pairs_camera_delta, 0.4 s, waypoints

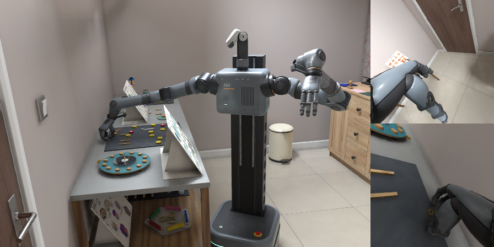R -501 106 2170, 6 95 30, -65 27 -71, 12, tips 17 26 107, 26 65 109, 6 44 74, -13 40 66. L 502 -61 1384, 5 95 30, 39 -30 87, 96, tips 17 13 122, 29 -106 123, 6 -107 125, -18 -107 121. Base. Camera 736, -5 -95 -30

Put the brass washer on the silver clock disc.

R: position x=+0 y=+3 z=+1 grip=-2 thumb thumb_x=+0 thumb_y=+2 thumb_z=-1 index index_x=+0 index_y=-3 index_z=-1 middle middle_x=+0 middle_y=+0 middle_z=+0 ring ring_x=+0 ring_y=+0 ring_z=+0 | L: position x=+0 y=+0 z=+0 | base forward=+0 left=+0 turn_left=+0.0
